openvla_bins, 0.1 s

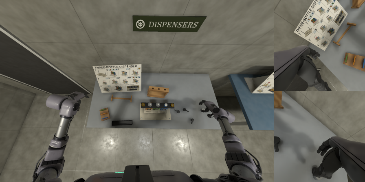R 616 156 866, 1 37 93, -1 -93 37, 48, tips 15 15 124, 23 78 126, 5 79 125, -11 41 66, -27 38 59. L -411 90 691, -22 56 80, -24 77 -60, 96, tips 15 12 123, 26 -105 124, 5 -106 125, -16 -106 122, -40 -102 103. Base. Camera 917, 0 -36 -93

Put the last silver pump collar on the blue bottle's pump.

128 128 128 128 128 128 128 128 128 128 128 128 128 128 128 128 128 128 128 128 128 128 128 128 128 128 128 128 255 128 128 128 128 128 128 128 128 128 128 128 128 128 128 128 129 121 125
